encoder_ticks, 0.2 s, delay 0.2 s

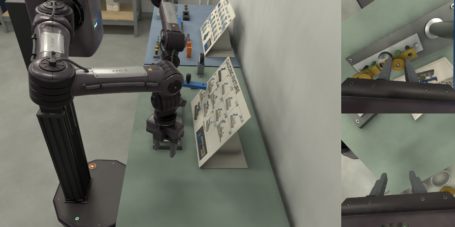R joints 83 77 -95 108 -78 -6 -121, 404 -383 1047, 0 0 -100, 87 -49 0, 50. L joints 80 7 -105 87 -73 -9 138, 411 -28 976, 0 0 -100, 53 85 0, 27. Torso joints 903. Base. Camera 421 -1049 1754, 0 77 -64, 100 2 3
2989,2929,962,3275,1157,1982,675,50,2955,2129,853,3037,1216,1941,3617,27,903,0,0,2048

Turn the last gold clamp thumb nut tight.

2991,2929,963,3275,1153,1985,675,50,3039,2099,751,3055,1301,2023,3048,0,901,0,0,2048
